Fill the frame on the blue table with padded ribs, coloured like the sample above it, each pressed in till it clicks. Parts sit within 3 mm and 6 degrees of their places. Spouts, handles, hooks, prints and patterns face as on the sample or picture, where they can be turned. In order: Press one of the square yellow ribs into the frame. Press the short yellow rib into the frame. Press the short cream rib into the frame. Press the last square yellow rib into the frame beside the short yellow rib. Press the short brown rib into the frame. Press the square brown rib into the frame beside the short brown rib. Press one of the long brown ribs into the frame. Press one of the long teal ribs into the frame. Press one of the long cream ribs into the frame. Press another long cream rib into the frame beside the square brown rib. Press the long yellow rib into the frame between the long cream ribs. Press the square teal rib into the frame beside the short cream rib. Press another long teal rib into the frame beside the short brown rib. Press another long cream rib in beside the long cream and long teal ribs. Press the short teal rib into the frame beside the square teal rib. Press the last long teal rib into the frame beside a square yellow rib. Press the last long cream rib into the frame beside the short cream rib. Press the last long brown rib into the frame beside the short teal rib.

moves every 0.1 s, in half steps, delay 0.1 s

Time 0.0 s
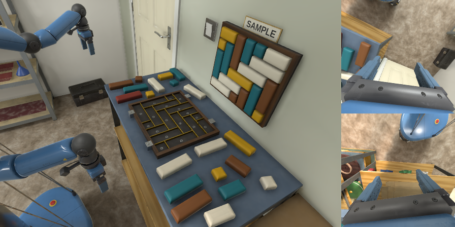C541 R438686352500600500432500573094e362642334 L378636545500600500432500573094e336598480

hold
R500492500
R502480501500500500475
R513464510
R527452519
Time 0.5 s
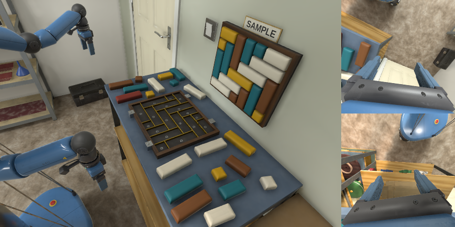C541 R439683352500600500432500573077e362642335 L378636545500600500432500573094e336598480

R546456531501500498500
R565474542
R575488550
R578496554
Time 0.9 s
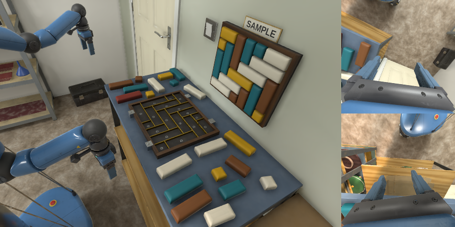C541 R450675360501600500432501573069e375642338 L378636545500600500432500573094e336598480

R575498551499500502500
R566498545
R548498531 L498498499
R528498517503500499500
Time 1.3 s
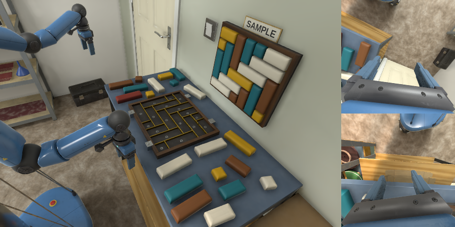C541 R466675371500600499432500573069e392638345 L378636545500600500432500573094e336598480

R512498507
hold
R500500500
hold
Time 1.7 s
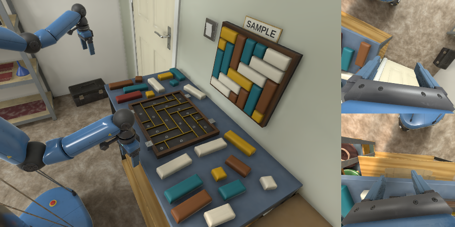C541 R468675372500600500432500573069e396637346 L378636545500600500432500573094e336598480

hold
B501500500
B503499499
B506498497
B508497496
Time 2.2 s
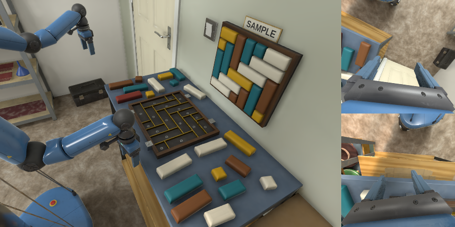C541 R469675372500600500432500573069e396637346 L378636545500600500432500573094e337598480

B511496495
B514495494
B517495493
B519494492
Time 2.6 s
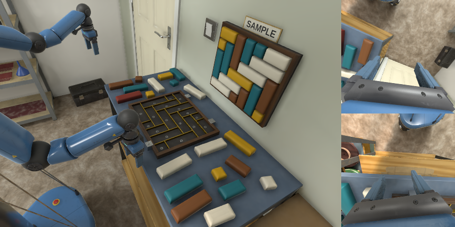C541 R473675372500600500433500574069e401637347 L386636546500600500433500574094e343598482

B520493491
B522492490
B525492489
B527491489
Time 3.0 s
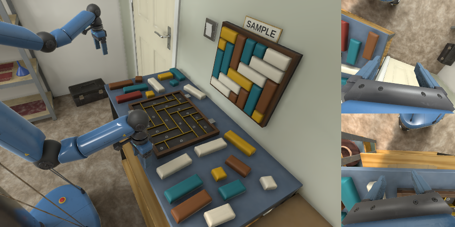C541 R482675372500600500435500576069e409637348 L399636548500600500435500576094e355598485

B528491488
B529490487
B531490486
B532489486
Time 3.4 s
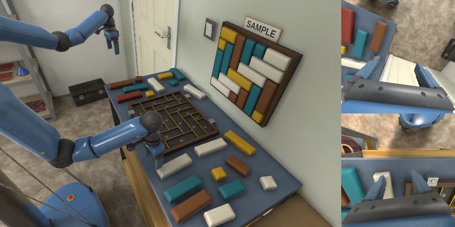C541 R495675371500600500438500578069e420637350 L418636550500600500438500578094e371598489

B533489486
B533489486
B533489486
B533488486
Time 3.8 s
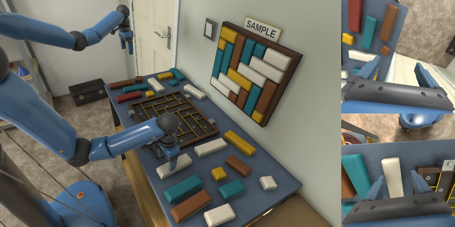C541 R509675369500600500441500581069e433637352 L440636552500600500441500581094e391598493

B533488485
B533489485
B532490486
B531490487
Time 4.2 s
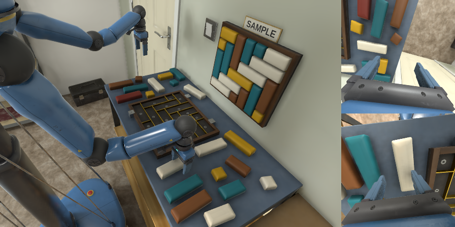C541 R523675367500600500445500584069e447637353 L463636552500600500445500584094e411598495

B530490487
B529490487
B528490488
B526491489
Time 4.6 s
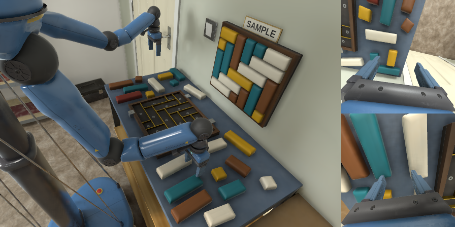C541 R536675364500600500449500586069e460637353 L484636552500600500449500586094e429598497

B524492490
B522493490
B520494491
B517494492
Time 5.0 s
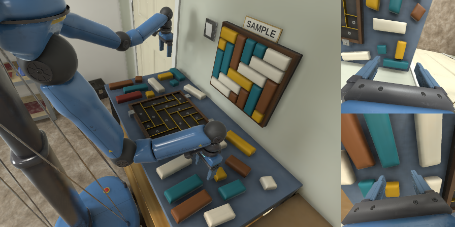C541 R548675361500600500452500588069e472637353 L502636551500600500452500588094e447598498

B515495494
B513496495
B510497496
B507498497
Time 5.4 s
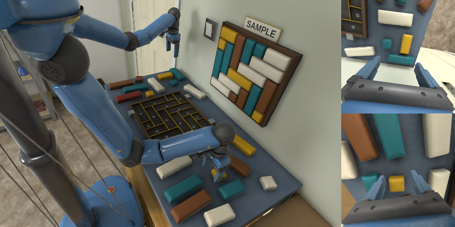C541 R553675360500600500453500588069e476637353 L511636550500600500453500588094e453598498

B504499498
hold
hold
hold
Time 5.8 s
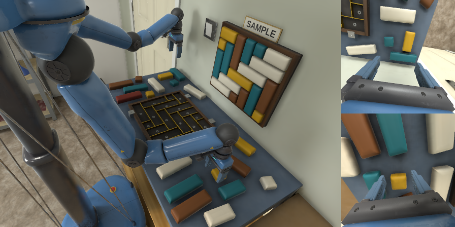C541 R555675359500600500454500589069e478637353 L514636550500600500454500589094e456598499

hold
hold
hold
E509502
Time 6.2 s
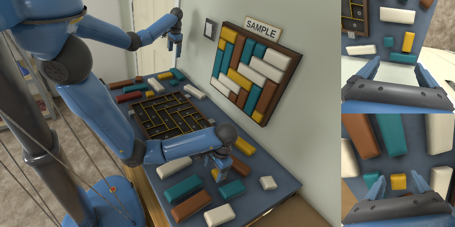C541 R555675359500600500454500589069e478637353 L514636550500600500454500589094e456598499

E532507
E560514
E578518
E575517
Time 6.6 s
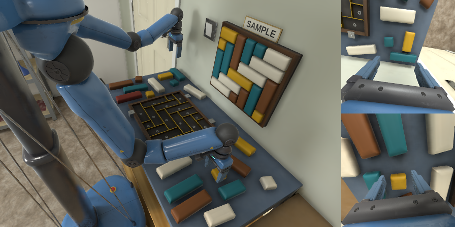C541 R555675359500600500454500589069e478637353 L514636550500600500454500589094e456598499

E551512
hold
hold
hold
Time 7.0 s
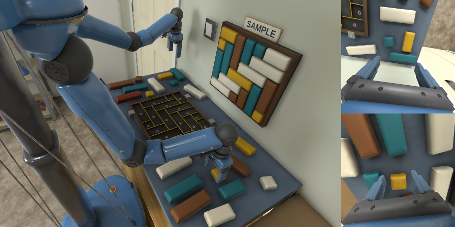C541 R555675359500600500454500589069e478637353 L514636550500600500454500589094e456598499

hold
hold
hold
R502498501 L497508501500500500477
R504496502500502500500 L492518503
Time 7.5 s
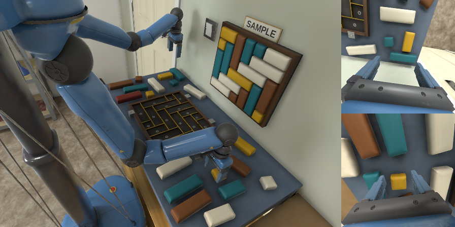C541 R555675359500600500454500589069e478637353 L514636550500600500454500589094e456598499

R507494504500506500500 L486540506500498500500
R511494506500508500500 L479560509
R514496507500508500500 L471576512500498500500
R516498508500506500500 L468586515
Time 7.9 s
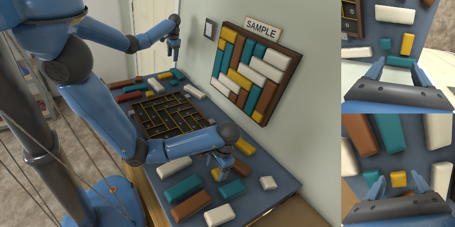C541 R558674360500600500458500591069e481636354 L509649552500600500453500588071e452604498

R518500509500506500500 L468590515500498500500
R518502509500508500500 L468588513
R516502508500508500500 L471578512500498500500
R512500506500506500500 L477566510
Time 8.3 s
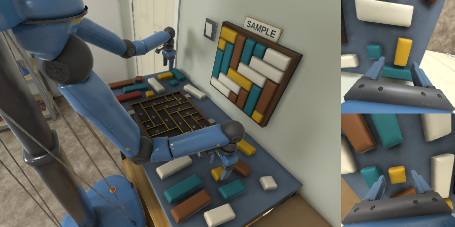C541 R561674362500600500463500593069e483635354 L503666555500600500452500588071e448608497

R507502504500504500500 L483544507
R504502502500504500500 L489524503
R502500501
hold
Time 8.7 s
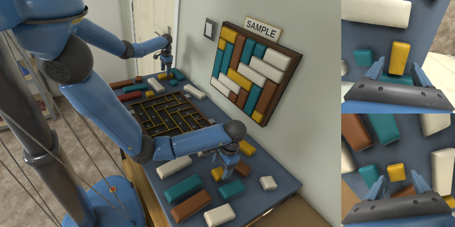C541 R563675363500600500466500594069e485634355 L500675556500600499451500587071e446609498

L500498500
hold
R500500500
R506512501498498499500
R510526503
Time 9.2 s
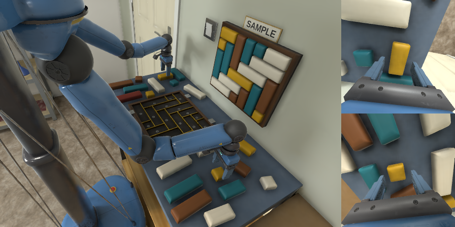C541 R563676363500600500465500594069e486634355 L500674556500600500451500587071e446609498

R510536503500498500500
R506538501501498498500 L500500500500498500500
R503528499501498498500
R501516498
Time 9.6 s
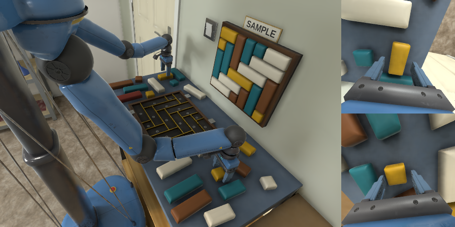C541 R565683364500600500464500593069e486634355 L500675556500600500451500587071e446609498

R500506500
hold
hold
R500498500500500500460
R500500500500500500460
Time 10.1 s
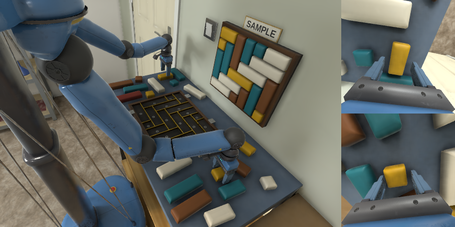C541 R565684364501600500464500593069e485634355 L500675556500600500451500587071e446609498

R500500500500500500460
hold
R498498499500500500460
R498498499500500500490
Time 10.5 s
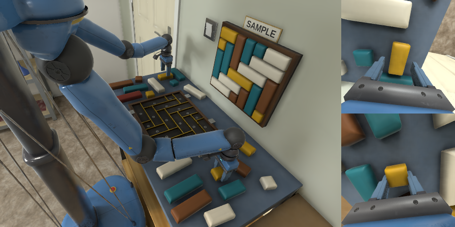C541 R565684364500600500464500593048e485634355 L500675556500600500451500587071e446609498

R500500500500500500490
R500500500500500500490
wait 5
R500498500500500500510
hold
hold
hold
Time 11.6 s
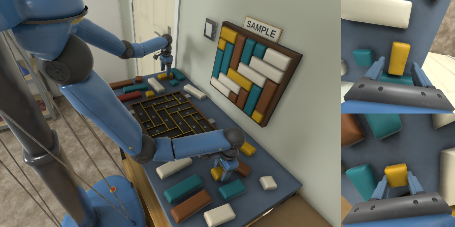C541 R565684364500600500464500593058e486634355 L500675556500600500451500587071e446609498

hold
hold
R496496498
R491488495
R487482495500502500500
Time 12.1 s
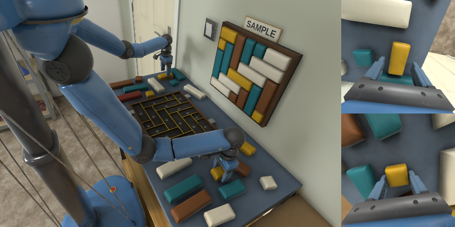C541 R564683364500600500464500593058e485634355 L500675556500600500451500587071e446609498

R487482495
R490488497
hold
hold
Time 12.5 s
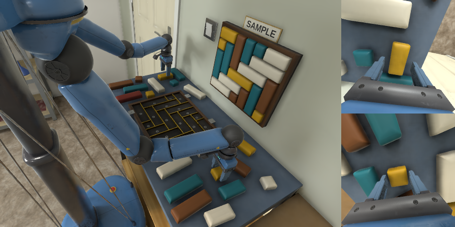C541 R562680363501600500465500594058e483635355 L500675556500600500451500587071e446609498

R500498500500500500460
R500498500500500500460
R500500500500500500460
hold
R500500500500500500490
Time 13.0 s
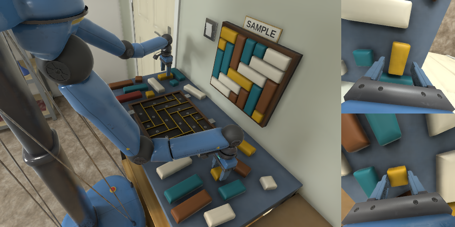C541 R562680363500600500465500594049e483635355 L500675556500600500451500587071e446609498

R500500500500500500490
R500500500500500500490
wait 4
R498490499
R498480499
R500466500
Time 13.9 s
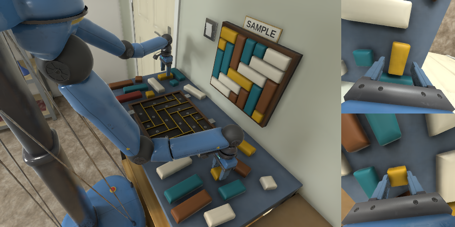C541 R562680363500600500465500594048e484635355 L500675556500600500451500587071e446609498

R496452503
R482450509502498496500
R464456517502496492500
R440472528503496490500
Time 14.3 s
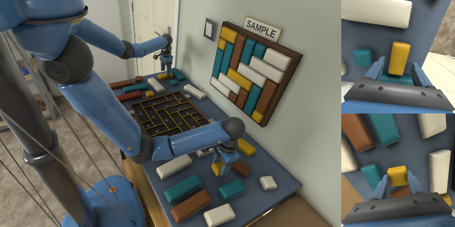C541 R561670364502600500464500593048e483635355 L500675556500600500451500587071e446609498

R422488536506496489500
R413498540505496491500
R410498543503494495500
R412500544504494497500
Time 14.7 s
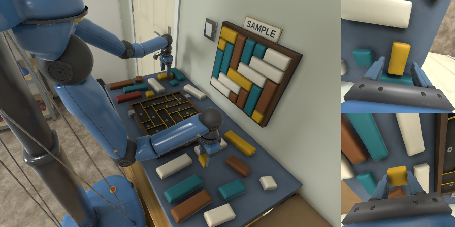C541 R543667372510599503461501592048e463641354 L500675556500600500451500587071e446609498

R412500544505496498500
R412500544504496500500
R412500544504494502500
R411502546503494504500
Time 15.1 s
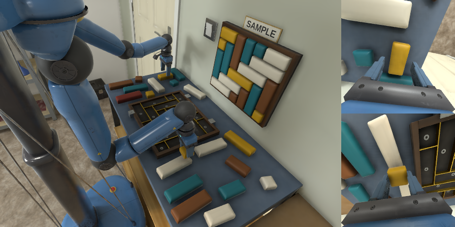C541 R523666382512599506457499590048e447642351 L500675556500600500451500587071e446609498

R412502544501494503500
R421500540501494503500
R433500533501496503500
R457502522
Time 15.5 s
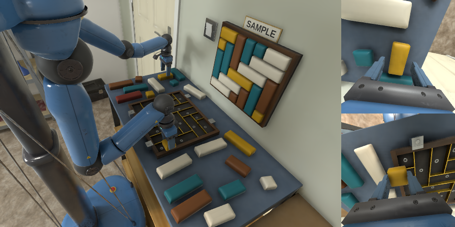C541 R507666390511599507454498589048e440642346 L500675556500600500451500587071e446609498

R477502513501498503500
R490502506
hold
hold
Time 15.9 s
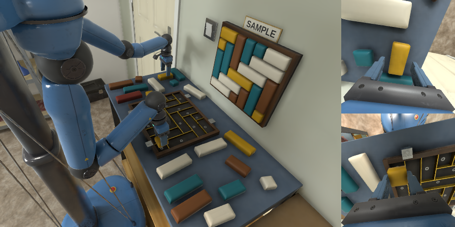C541 R500667394509599508452498588048e438641343 L500675556500600500451500587071e446609498

hold
R502506501497500501500 L498506499501502498500
R502516501496500503500 L498514499
R502526501495500506500 L500520500
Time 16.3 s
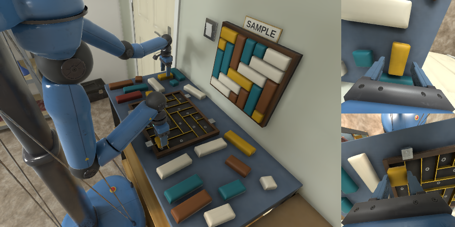C541 R500668394508599506453498588048e439641343 L500676556501600500451500587071e445610498

R504532502493498510500 L500520500
R504530502494498508500 L500514500
R500524500495500506500 L500508500500500500460
R500518500495502504500 L500504500500500500460
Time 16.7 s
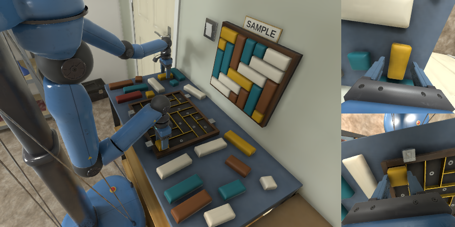C541 R501675394502600501452500588048e441642345 L500680556500600500451500587071e446609498

R500516500496500503500 L498500499500500500460
R500512500 L500498500500500500460
R500512500500500500500 L500500500500500500460
R498520499 L500500500502500501490
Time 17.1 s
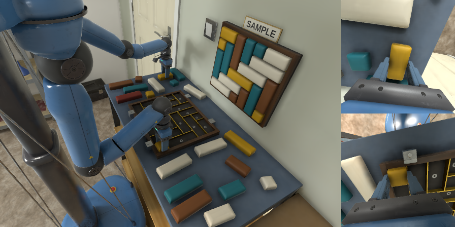C541 R501677394501600500452501588048e442642346 L500680556500600500451500587048e446609498

R496528498 L500500500500500500490
R496532498 L502500501500500500490
R496530498499500502510
R498516499499500502500
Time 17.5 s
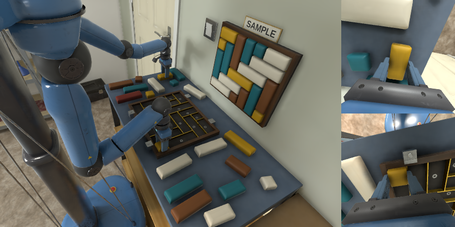C541 R501677394501600500452500588048e442642346 L499679556501600501451500587047e446609498

R500502500
R502496501
hold
hold
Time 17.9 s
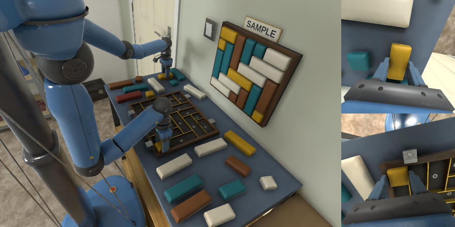C541 R501677394500600500452500588058e442642346 L500680556500600500451500587047e446609498

hold
R500498500
hold
hold
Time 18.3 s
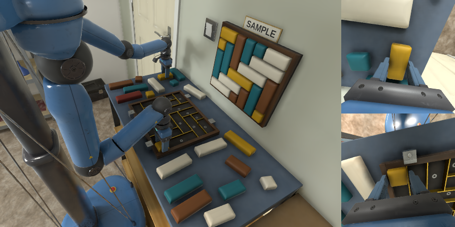C541 R501677394500600500452500588058e442642346 L499680556500600500451500587047e446609498

hold
hold
R500494500501500498500 L500490500
R500488500 L500480500
